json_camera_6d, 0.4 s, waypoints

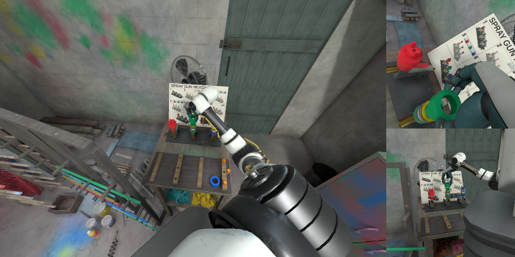R -2 -68 783, 0 70 72, -54 -60 59, 44, tips 15 16 124, 24 74 126, 6 75 125, -10 43 56, -22 42 51. Base. Head -40 45. Camera 1538, 0 -70 -71
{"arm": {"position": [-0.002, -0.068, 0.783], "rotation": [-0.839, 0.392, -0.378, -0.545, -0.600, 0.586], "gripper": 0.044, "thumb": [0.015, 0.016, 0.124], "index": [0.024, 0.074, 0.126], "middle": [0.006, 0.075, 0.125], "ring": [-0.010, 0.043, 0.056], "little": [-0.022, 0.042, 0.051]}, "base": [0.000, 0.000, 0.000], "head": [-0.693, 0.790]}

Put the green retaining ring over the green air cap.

{"arm": {"position": [-0.003, -0.065, 0.787], "rotation": [-0.839, 0.378, -0.392, -0.544, -0.601, 0.585], "gripper": 0.030, "thumb": [0.017, 0.035, 0.121], "index": [0.023, 0.062, 0.124], "middle": [0.006, 0.067, 0.123], "ring": [-0.010, 0.042, 0.056], "little": [-0.022, 0.042, 0.051]}, "base": [0.000, 0.000, 0.000], "head": [-0.693, 0.790]}
